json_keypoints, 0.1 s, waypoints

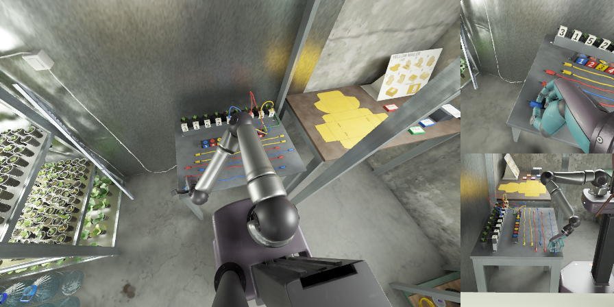R 359 311 -3, 3 39 -92, 100 -8 0, 1, tips 18 35 105, 18 58 107, 7 44 64, -10 41 57, -21 40 52. Base. Head -12 58. Camera 10 140 856, 52 -11 -85, -21 -98 0
{"arm": {"points": [354.8, 263.8, 107.7, 348.1, 311.8, -2.6, 369.1, 310.1, -2.6], "thumb": [17.9, 34.8, 105.1], "index": [18.4, 57.7, 107.2], "middle": [6.8, 44.1, 64.0], "ring": [-10.1, 41.0, 57.4], "little": [-21.4, 40.2, 52.0]}, "base": [0.0, 0.0, 0.000], "head": [-0.217, 1.013]}

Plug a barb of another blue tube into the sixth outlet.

{"arm": {"points": [354.3, 264.2, 116.1, 348.6, 311.8, 5.6, 368.6, 310.0, 5.6], "thumb": [17.9, 39.8, 103.0], "index": [19.3, 50.7, 103.2], "middle": [6.8, 44.8, 62.7], "ring": [-10.4, 41.0, 57.4], "little": [-20.9, 40.0, 52.0]}, "base": [0.3, -0.1, 0.000], "head": [-0.214, 1.009]}
